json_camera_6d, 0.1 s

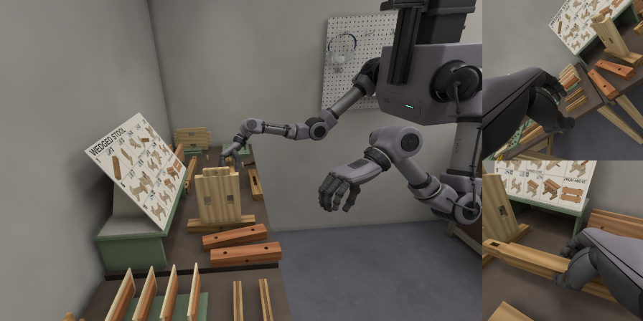R -47 51 1152, 13 99 -10, -99 12 -12, 26, tips 15 24 124, 22 65 126, 5 66 125, -12 65 122, -32 66 109. L 244 116 658, -22 95 21, 97 17 19, 45, tips 15 -16 125, 23 -77 125, 5 -77 125, -14 -78 122, -35 -78 109. Base. Camera 1416, -5 -91 -40
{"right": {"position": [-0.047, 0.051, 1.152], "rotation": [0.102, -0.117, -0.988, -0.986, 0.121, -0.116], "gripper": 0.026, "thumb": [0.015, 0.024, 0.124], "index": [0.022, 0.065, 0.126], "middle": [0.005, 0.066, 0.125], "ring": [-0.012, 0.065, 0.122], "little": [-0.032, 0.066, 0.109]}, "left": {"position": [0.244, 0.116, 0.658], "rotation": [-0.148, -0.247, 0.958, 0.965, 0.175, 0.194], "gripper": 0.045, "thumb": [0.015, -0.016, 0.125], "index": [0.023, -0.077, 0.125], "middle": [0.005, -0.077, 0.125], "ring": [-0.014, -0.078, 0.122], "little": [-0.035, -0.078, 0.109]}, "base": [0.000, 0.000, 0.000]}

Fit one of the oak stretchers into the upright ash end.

{"right": {"position": [-0.048, 0.049, 1.152], "rotation": [0.102, -0.117, -0.988, -0.986, 0.120, -0.116], "gripper": 0.011, "thumb": [0.018, 0.057, 0.112], "index": [0.021, 0.046, 0.119], "middle": [0.005, 0.059, 0.123], "ring": [-0.012, 0.061, 0.121], "little": [-0.035, 0.065, 0.109]}, "left": {"position": [0.243, 0.115, 0.658], "rotation": [-0.148, -0.247, 0.958, 0.965, 0.176, 0.195], "gripper": 0.046, "thumb": [0.015, -0.017, 0.125], "index": [0.024, -0.077, 0.125], "middle": [0.005, -0.077, 0.125], "ring": [-0.014, -0.078, 0.122], "little": [-0.035, -0.078, 0.109]}, "base": [-0.027, 0.011, 0.007]}
